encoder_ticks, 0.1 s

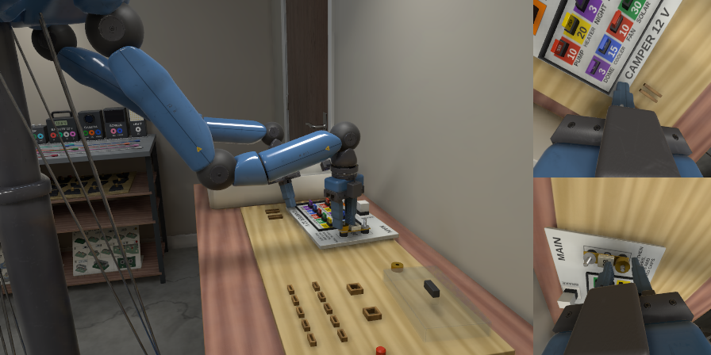R joints 28 25 81 0 -106 68, 519 -451 67, 0 0 -100, -99 11 0, 34. L joints -34 46 36 20 -72 -66, 563 -204 44, -3 -37 -93, -99 10 -1, 0. Torso joints 738. Base. Camera -293 -1116 497, 62 74 -28, 76 -65 -4
2370,2327,2974,2050,843,2820,34,1656,2575,2459,2276,1224,1298,0,738,0,0,2048

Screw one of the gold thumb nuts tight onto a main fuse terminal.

2370,2331,2967,2051,846,2507,34,1655,2589,2412,2280,1253,1288,0,738,0,0,2048
